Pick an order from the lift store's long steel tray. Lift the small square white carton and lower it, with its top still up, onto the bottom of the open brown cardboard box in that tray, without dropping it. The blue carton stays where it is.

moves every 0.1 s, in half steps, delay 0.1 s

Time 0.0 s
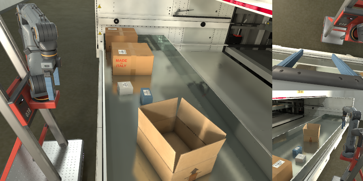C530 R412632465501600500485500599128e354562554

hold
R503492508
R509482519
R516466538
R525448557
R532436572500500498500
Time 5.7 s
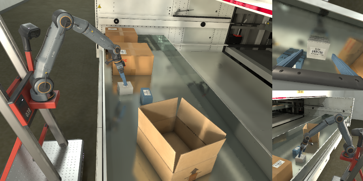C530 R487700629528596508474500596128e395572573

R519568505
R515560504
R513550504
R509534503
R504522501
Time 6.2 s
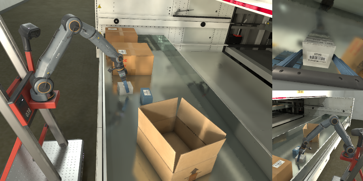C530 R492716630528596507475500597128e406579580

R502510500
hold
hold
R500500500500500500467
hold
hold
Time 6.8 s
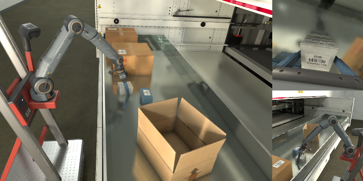C530 R493720630529596507475500597128e407580581

hold
hold
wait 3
R500486500
R500470498
R503446495
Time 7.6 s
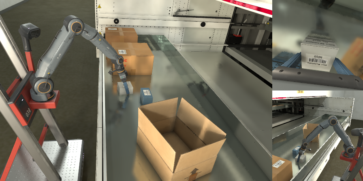C530 R493719630528596507475500597110e407580581

R504422487
R506404475
R510396464
R516398451
R519400438
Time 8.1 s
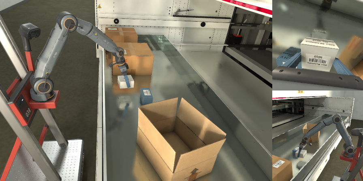C530 R494700625528596508474500597110e399573573

R521408428500502500500
R524416423500506500500
R527422417498510500500
R529426412498512500500
R530430408500516500500
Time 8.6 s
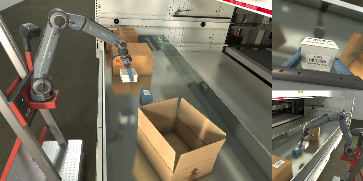C530 R500677607528596507478500598110e391568562

R531436404500518500500
R531440402498520500500
R531444400498522498500
R532448398500524498500
R534452395500524500500
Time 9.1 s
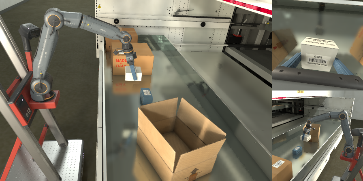C530 R509662582529596502494500600110e388566555

R534456395498526500500
R532460396498526500500
R534462393498528498500
R535464391500528498500
R533468391500526500500
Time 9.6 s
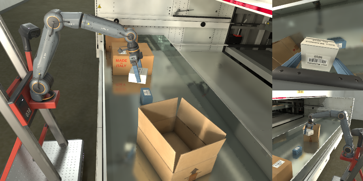C530 R518652554529596495517500598110e392567550

R533472391500526500500
R533474391498526498500
R533476391498524498500
R533480391498522500500
R533484391500522500500
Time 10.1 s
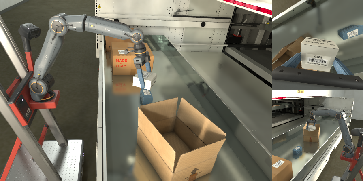C530 R527645525527596489540500592110e402571543

R533488391500520500500
R533490391498518498500
R535494391498514498500
R534498393500512498500
R534504393500508500500
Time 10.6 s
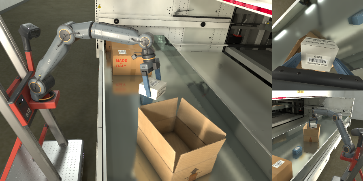C530 R536644496524596484555500584110e416580533

R532508398498506500500
R528514410
R523516426
R518512447
R511506466
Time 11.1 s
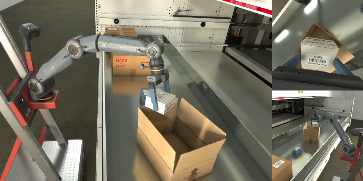C530 R544648471523596483559500581110e429595520

R504500485
hold
hold
hold
hold
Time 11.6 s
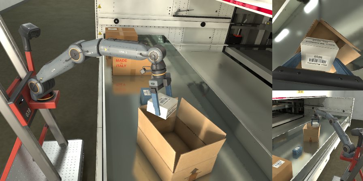C530 R546649466524596483559500581110e432598517

hold
hold
R498492500
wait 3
R509506505
R519522507
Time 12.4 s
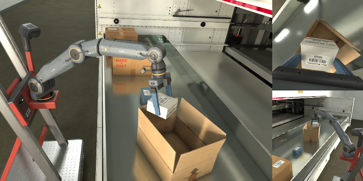C530 R546649466524596483559500581110e432598517

R528550500
R533572489
R536590482
R535596480
R533600479
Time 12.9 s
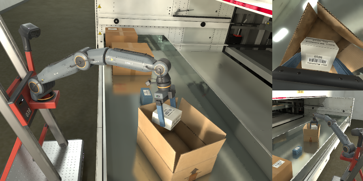C530 R554668464523596483559500581110e439607515

R529602481500498498500
R528602483
R524602484
R522604486
R517600489
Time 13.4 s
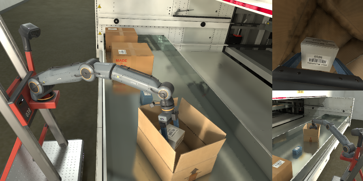C530 R562697459524596483558500581110e446621512

R511588494
R508570497
R504544499
R500524502
R498510502
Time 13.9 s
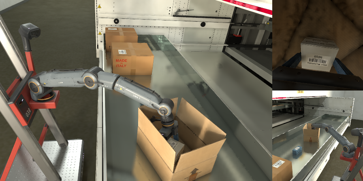C530 R565717458524595483558500581110e450632510

R498508500
R500504500
R500500500500500500500
hold
hold
R500504500500500500518
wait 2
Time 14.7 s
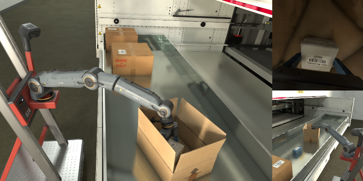C530 R564719458524596483558500581110e450633509

hold
hold
hold
R500494500
R498480500
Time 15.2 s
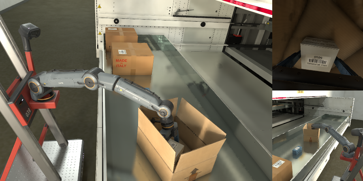C530 R564719458524596483558500581128e450633509

R496458501
R494434503
R493414505
R487404508
R482400511
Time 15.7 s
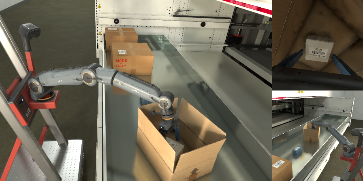C530 R563703459525595483558500581128e448627510

R478398514
R476400514
R472402515
R470402517
R469400519
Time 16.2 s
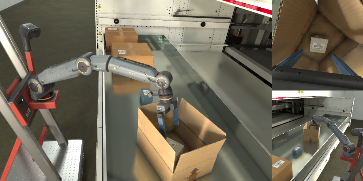C530 R557677462525595483558500582128e442613513

R467404519
R463404520500502502500
R469412519
R476422514
R485440508
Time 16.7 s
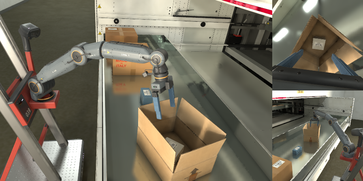C530 R549652467524595483558500581128e434601517

R492456503
R500476500
R500490500
hold
hold
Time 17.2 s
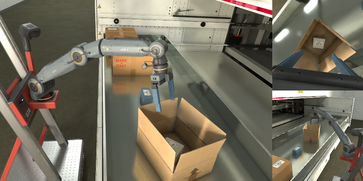C530 R547644468524596483558500581128e435601517

hold
hold
hold
R502502500
hold
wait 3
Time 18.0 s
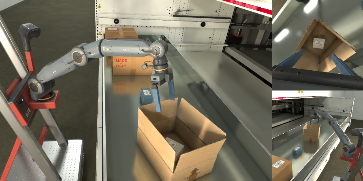C530 R548644468524596483558500581128e435602517

hold
hold
hold
hold
hold
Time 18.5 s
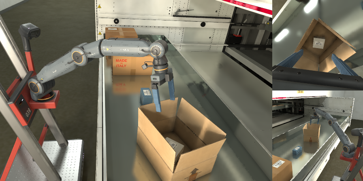C530 R548644468524596483558500581128e435602517

done
